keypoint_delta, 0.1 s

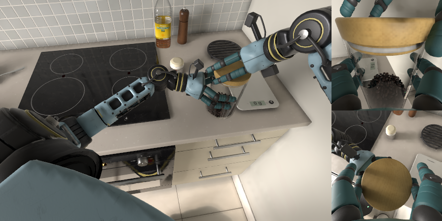R 183 335 398, -33 79 51, 84 0 54, 112, tips 19 -66 131, 19 66 131, -19 57 134, -19 -58 134. L 194 416 387, 99 11 -12, -12 0 -99, 92, tips 18 53 132, 19 -55 132, -19 -55 132, -19 53 132. Camera 1471, 0 80 59, 100 0 0

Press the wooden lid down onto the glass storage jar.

R499502500500500500500499500t500501500i500500500m500498500r500506500 L500499499502502514498501485t500465498i500558491m500558491r500444490
